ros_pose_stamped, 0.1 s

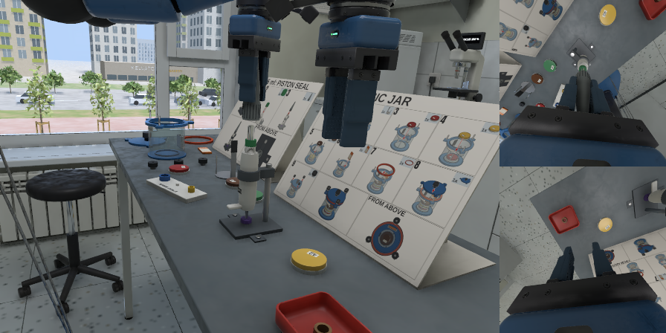R 613 -321 232, 0 0 -100, 0 100 0, 36. L 561 -85 254, 0 0 -100, -69 -72 0, 25. Base. Camera 402 -701 304, 24 93 -27, 97 -24 5
right_pose: {position: {x: 0.6133, y: -0.3211, z: 0.2322}, orientation: {x: 0.001, y: -1.000, z: 0.000, w: 0.001}}
right_gripper: {position: 0.0363}
left_pose: {position: {x: 0.5609, y: -0.0854, z: 0.2538}, orientation: {x: -0.928, y: 0.373, z: 0.001, w: 0.001}}
left_gripper: {position: 0.0247}
base: {forward: 0.0000, left: 0.0000, turn_left: 0.000}

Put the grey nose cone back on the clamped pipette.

right_pose: {position: {x: 0.6134, y: -0.3210, z: 0.2321}, orientation: {x: 0.001, y: -1.000, z: 0.000, w: 0.001}}
left_pose: {position: {x: 0.5611, y: -0.0855, z: 0.2508}, orientation: {x: -0.928, y: 0.374, z: 0.001, w: 0.002}}
left_gripper: {position: 0.0002}
base: {forward: -0.0001, left: -0.0001, turn_left: 0.000}
